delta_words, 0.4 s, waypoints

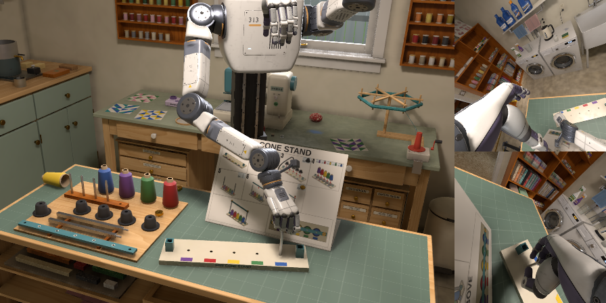R 188 762 1153, 0 100 -2, 49 -2 -87, 9, tips 18 30 107, 18 64 108, 6 44 74, -10 41 66, -22 39 60. L 120 205 1222, 0 100 0, -17 0 99, 96, tips 15 12 123, 21 -106 124, 4 -106 125, -13 -107 122, -28 -104 102. Base. Camera 840, 1 40 92, 100 -2 0

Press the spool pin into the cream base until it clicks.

R left 3 down 17 away 2 tipaway 1 open 1t500500500i500500500m500500500r500500500l501500499 L down 1 near 2 tipaway 0 B500500500
